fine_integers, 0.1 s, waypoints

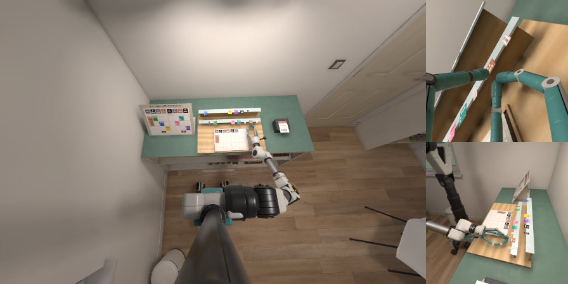R 641 -365 64, 98 1 -21, -21 0 -98, 8, tips 0 -19 199, 6 2 198, -5 2 198. Base. Camera 32 -12 1194, 38 0 -93, -2 -100 -1
64056,-36524,6448,-13682,13578,-10864,763,0,-1929,19872,559,218,19845,-489,218,19833,0,0,0

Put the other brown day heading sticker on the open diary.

66105,-36442,6531,-13696,13604,-10886,447,0,-1931,19869,237,113,19757,-263,142,19741,1,23,0
